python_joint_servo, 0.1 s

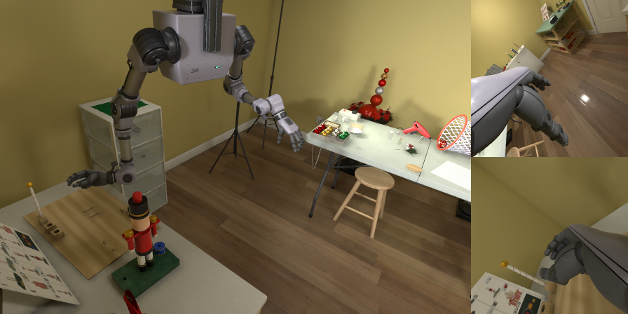R joints -40 7 48 -60 -88 -97, -147 -535 131, 21 -98 2, -98 -21 -5, 26, tips 15 26 124, 22 68 125, 5 67 125, -11 40 66, -27 38 60. L joints -38 22 132 0 -52 15, 306 344 240, 10 12 -99, -99 6 -9, 96, tips 15 12 123, 26 -105 124, 5 -106 125, -16 -106 122, -40 -102 103. Torso joints 774. Base. Camera 1003 -737 898, -60 61 -51, 68 73 7
right.servo_j([-0.700, 0.129, 0.846, -1.040, -1.543, -1.696])
right.gripper.move(0.026)
right.move_thumb(0.015, 0.026, 0.124)
right.move_index(0.022, 0.068, 0.125)
right.move_middle(0.005, 0.067, 0.125)
right.move_ring(-0.011, 0.040, 0.066)
right.move_little(-0.027, 0.038, 0.060)
left.servo_j([-0.665, 0.392, 2.301, 0.008, -0.903, 0.266])
left.gripper.move(0.096)
left.move_thumb(0.015, 0.012, 0.123)
left.move_index(0.026, -0.105, 0.124)
left.move_middle(0.005, -0.106, 0.125)
left.move_ring(-0.016, -0.106, 0.122)
left.move_little(-0.040, -0.102, 0.103)
torso.move(0.774)
base.move(0.000, 0.000, 0.000)

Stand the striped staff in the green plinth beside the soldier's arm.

right.servo_j([-0.696, 0.130, 0.844, -1.040, -1.556, -1.746])
right.move_thumb(0.015, 0.027, 0.124)
right.move_index(0.022, 0.067, 0.125)
right.move_little(-0.027, 0.037, 0.059)
